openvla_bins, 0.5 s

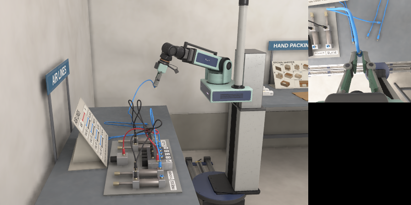R 11 -117 1985, -35 90 26, -4 -29 96, 11. Base. Camera 1591, -1 -96 -28

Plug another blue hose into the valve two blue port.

147 202 76 128 121 145 0 128 128 128
